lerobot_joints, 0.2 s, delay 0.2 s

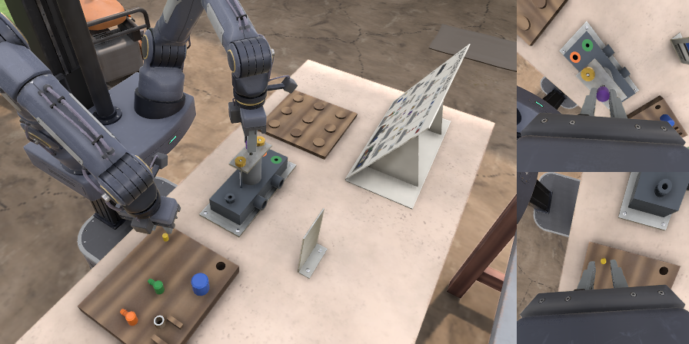R joints -3 23 -14 96 -1 65 61, 444 -256 83, -9 24 -97, 94 34 0, 27. L joints -31 43 1 67 -18 81 -99, 510 -4 169, 0 0 -100, 71 -70 0, 22. Torso joints 436. Base. Camera 890 -570 806, -36 57 -73, 84 54 1
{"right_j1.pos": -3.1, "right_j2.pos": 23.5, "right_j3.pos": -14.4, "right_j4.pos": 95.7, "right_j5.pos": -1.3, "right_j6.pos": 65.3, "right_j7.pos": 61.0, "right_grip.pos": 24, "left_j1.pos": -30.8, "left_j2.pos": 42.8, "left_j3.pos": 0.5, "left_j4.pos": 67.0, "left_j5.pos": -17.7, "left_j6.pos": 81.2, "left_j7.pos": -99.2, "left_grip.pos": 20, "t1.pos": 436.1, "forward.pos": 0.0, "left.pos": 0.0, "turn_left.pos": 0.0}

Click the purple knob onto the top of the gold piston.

{"right_j1.pos": -3.0, "right_j2.pos": 23.6, "right_j3.pos": -14.4, "right_j4.pos": 95.5, "right_j5.pos": -1.3, "right_j6.pos": 65.4, "right_j7.pos": 61.0, "right_grip.pos": 24, "left_j1.pos": -30.2, "left_j2.pos": 43.6, "left_j3.pos": 0.5, "left_j4.pos": 68.8, "left_j5.pos": -17.8, "left_j6.pos": 78.8, "left_j7.pos": -99.0, "left_grip.pos": 9, "t1.pos": 435.8, "forward.pos": 0.0, "left.pos": 0.0, "turn_left.pos": 0.0}
